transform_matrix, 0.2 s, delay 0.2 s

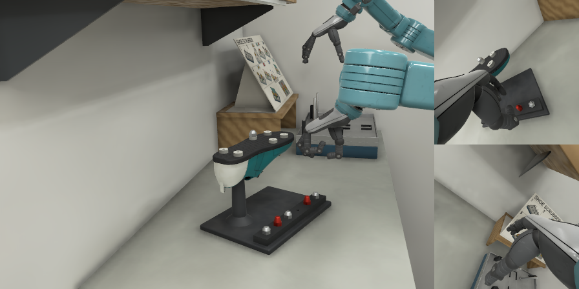R 533 -196 353, 0 0 -100, 100 0 0, 96, tips 15 -12 123, 21 106 124, 4 106 125. L 440 172 140, 0 0 -100, -99 -17 0, 16, tips 17 -25 106, 17 -69 107, 7 -43 74. Base. Camera 196 1125 470, 47 -84 -28, -88 -48 -5
right matrix: 0.001 1.000 -0.001 0.533 1.000 -0.001 0.000 -0.196 0.000 -0.001 -1.000 0.353; gripper: 0.096; thumb: 0.015 -0.012 0.123; index: 0.021 0.106 0.124; middle: 0.004 0.106 0.125
left matrix: 0.171 -0.985 0.000 0.440 -0.985 -0.171 -0.001 0.172 0.001 0.000 -1.000 0.140; gripper: 0.016; thumb: 0.017 -0.025 0.106; index: 0.017 -0.069 0.107; middle: 0.007 -0.043 0.074
base: 0.000 0.000 0.000

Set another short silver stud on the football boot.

right matrix: 0.000 1.000 -0.001 0.532 1.000 0.000 0.001 -0.196 0.001 -0.001 -1.000 0.353
left matrix: 0.332 -0.943 -0.002 0.452 -0.943 -0.332 -0.001 0.158 0.000 0.002 -1.000 0.064; gripper: 0.013; thumb: 0.017 -0.028 0.106; index: 0.018 -0.064 0.107
